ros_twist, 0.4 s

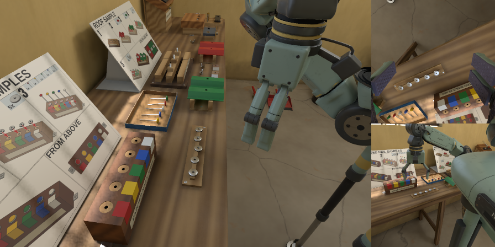R 440 263 236, 0 0 -100, 14 99 0, 107. Base. Camera 438 604 479, 34 -71 -62, -90 -44 1

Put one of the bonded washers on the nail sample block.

twist: {linear: {x: 0.147, y: -0.016, z: -0.084}, angular: {x: -0.01, y: 0.00, z: -1.04}}
gripper: {position: 0.049}
cmd_vel: {linear: {x: 0.000, y: 0.000}, angular: {z: 0.000}}
